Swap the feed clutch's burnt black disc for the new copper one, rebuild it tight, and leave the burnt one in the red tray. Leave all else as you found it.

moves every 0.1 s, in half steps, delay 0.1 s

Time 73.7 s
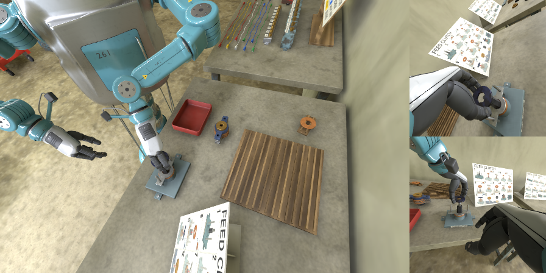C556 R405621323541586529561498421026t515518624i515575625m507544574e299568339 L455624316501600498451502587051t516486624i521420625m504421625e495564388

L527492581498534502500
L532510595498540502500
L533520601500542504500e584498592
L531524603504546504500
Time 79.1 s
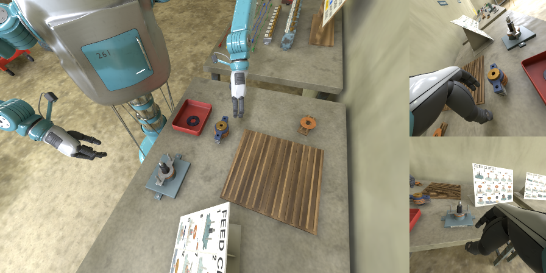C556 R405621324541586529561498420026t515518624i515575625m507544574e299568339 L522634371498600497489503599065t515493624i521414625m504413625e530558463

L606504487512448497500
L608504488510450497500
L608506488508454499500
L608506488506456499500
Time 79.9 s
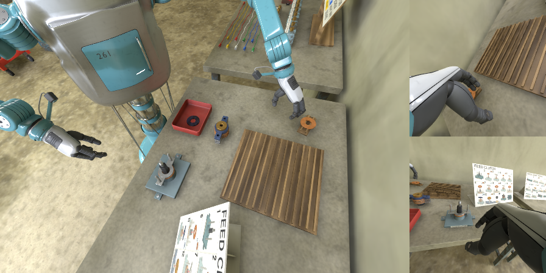C556 R405621323541586529561498420026t515518624i515575625m507544574e299568339 L566636367497600506431494572065t515493624i521414625m504413625e531559448

L603512489494466495500e490518431
L593516490494466495500
L577520491494466495500
L551518493496472496500
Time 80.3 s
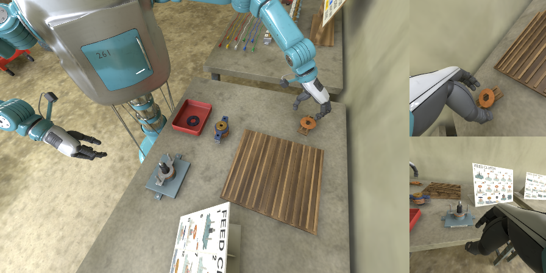C556 R405621324541586529561498420026t515518624i515575625m507544574e299568339 L587638365497600502415497553065t515493624i521414625m504413625e529563434

L526514496497482494500
L510506499498492496500
hold
hold
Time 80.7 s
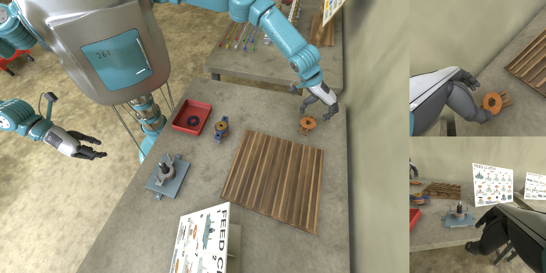C556 R405621324541586529561498421026t515518624i515575625m507544574e299568339 L592640364500600500409500542065t515493624i521414625m504413625e526567427

hold
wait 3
L500508500t500502500i500497500m500497500
L498518500
L498532498500500498500i500498500m500498500
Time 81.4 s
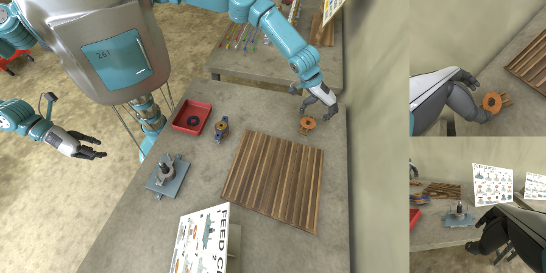C556 R405621324541586529561498420026t515518624i515575625m507544574e299568339 L592642364500600500410500543067t515494624i521412625m504412625e526567427

L498538498
L498540500498500498500
L498534500
L500526500
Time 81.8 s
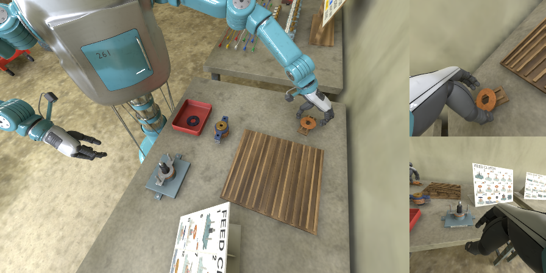C556 R405621323541586529561498420026t515518624i515575625m507544574e299568339 L592649364501600500410501543069t515495624i521411625m504411625e524572424

L500520500
L500512500
hold
hold
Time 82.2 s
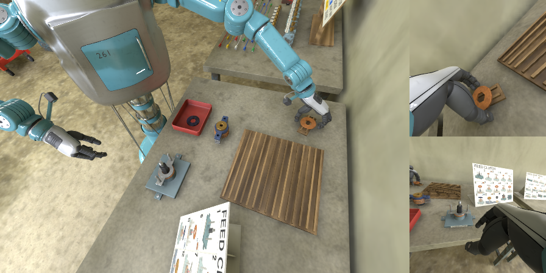C556 R405621324541586529561498420026t515518624i515575625m507544574e299568339 L591653364501600499410501543069t515495624i521411625m504411625e522576422

L500500500
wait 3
Lt500495500i500505500m500505500
hold
Li500505500m500505500
Lt500496500i500505500m500505500
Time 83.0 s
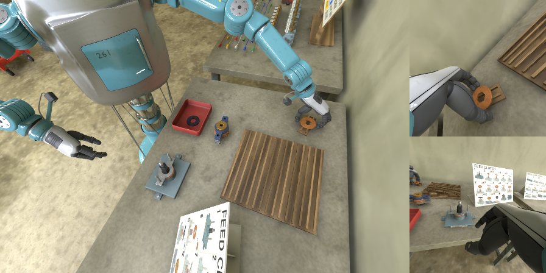C556 R405621324541586529561498420026t515518624i515575625m507544574e299568339 L591653364501600499410501543062t515492624i521415625m504414625e522576422

Lt500496500i500505500m500505500
Lt500496500i500505500m500505500
Lt500501500i500499500m500505500
Li500501500m500501500
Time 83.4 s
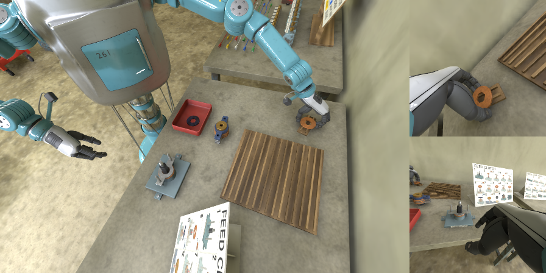C556 R405621324541586529561498420026t515518624i515575625m507544574e299568339 L591653364501600499410501543054t515489624i521419625m504420626e522576422

Lt501492499i500505499m500502499
Lt501482498i500511499m500504499
Lt502477497i500513499m500506499
Lm500506499
Lt501478497i499516498m501508499
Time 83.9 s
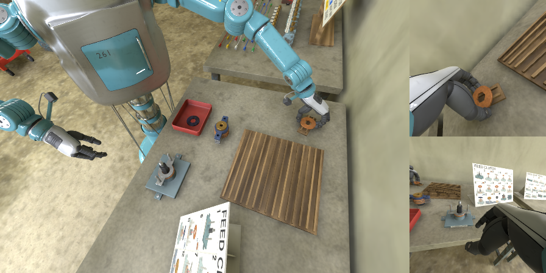C556 R405621324541586529561498421026t515518624i515575625m507544574e299568339 L591653364501600499410501543051t515487624i522420626m504421625e522576422

Lm501509498
hold
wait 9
L500498502
hold
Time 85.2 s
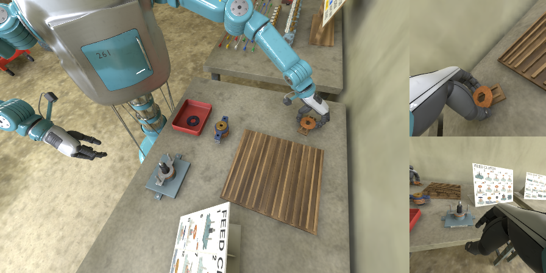C556 R405621324541586529561498420026t515518624i515575625m507544574e299568339 L591653364501600499410501543051t515487624i521421626m504422625e522576422

hold
L498500500
hold
hold
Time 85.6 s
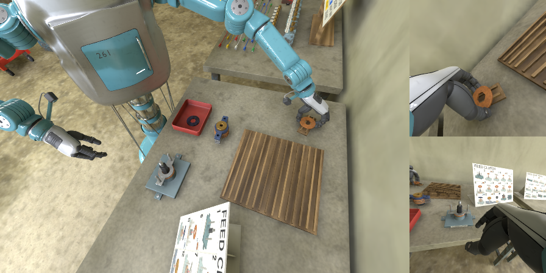C556 R405621324541586529561498420026t515518624i515575625m507544574e299568339 L591653364501600499410501543051t515487624i521421626m504422625e523575423

L500486500
L498470498496502502500
L488454495492506503500
L473446492490510503500
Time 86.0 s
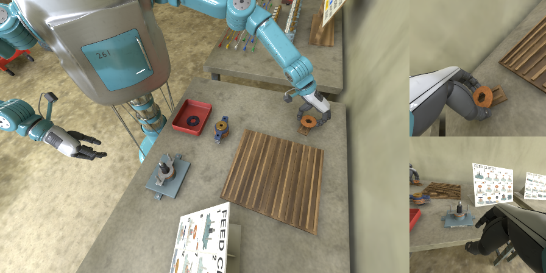C556 R405621323541586529561498421026t515518624i515575625m507544574e299568339 L591649364501600498410501543051t515487624i521421626m504422625e524573425

L443450483486516505500e527450559
L416458472481518506500e521456558
L401470465481518508500e514472547
L395478462485516509500t503477496m500507498e507484535
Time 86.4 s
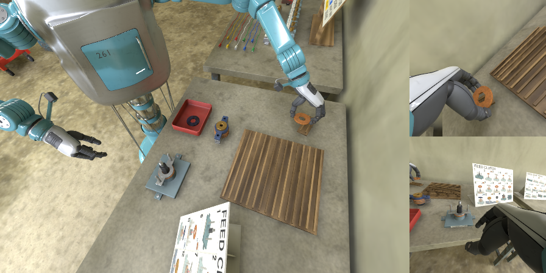C556 R405621324541586529561498420026t515518624i515575625m507544574e299568339 L578639359497599487415504553051t515487624i521421626m504422625e529563437

L393486462487512507500e504492522
L391486462488510503500
L391488462492506501500
L391486460494504499500
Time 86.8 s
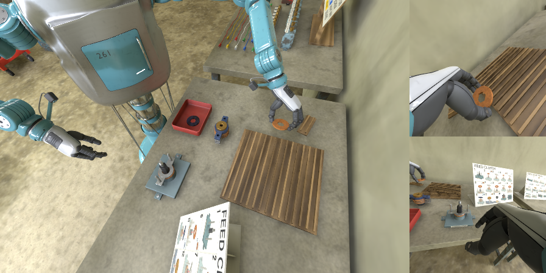C556 R405621324541586529561498421026t515518624i515575625m507544574e299568339 L556636351492597478420507559051t516487624i521421626m504422625e530562442

L391484460496500498500e495506471
L391486462497496494500e492504457
L391484462499490490500e487502441
L391484460501488488500t501477496e481506426
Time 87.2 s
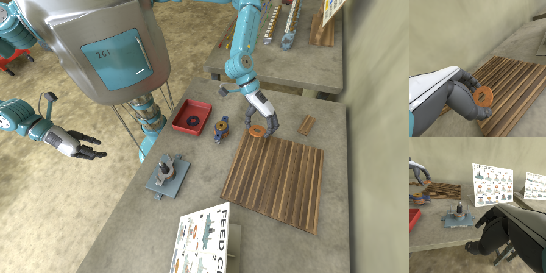C556 R405621324541586529561498420026t515518624i515575625m507544574e299567339 L533633343496597476419511558051t516487624i521421626m504422625e529563437

L389482458503486488500e470504409
L389484460507484491500e461504402
L391484460509482491500e447504395
L393484460509482493500e437504396
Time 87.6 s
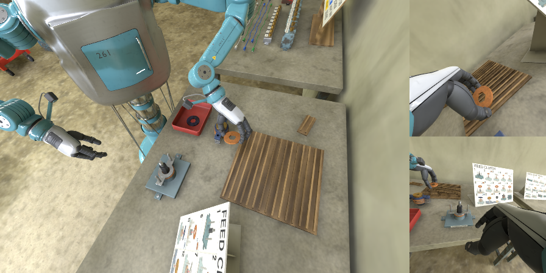C556 R405621324541586529561498420026t515518624i515575625m507544574e299568339 L511629334506597478414516549051t515487624i521421626m504422625e524564420

L393484460509482495500e427504399
L393482460508482499500e420502406
L391484460510482503500
L393484460510482505500
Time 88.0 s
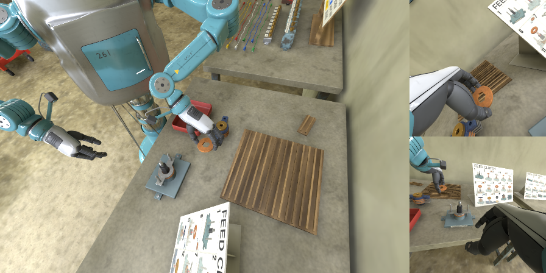C556 R405621324541586529561498420026t515518624i515575625m507544574e299568339 L489626326511598485409516538051t515487624i521421626m504422625e509565399

L393486460509482507500
L395488460509482509500e395504440
L399496463509480511500e388502448
L411502466509478511500
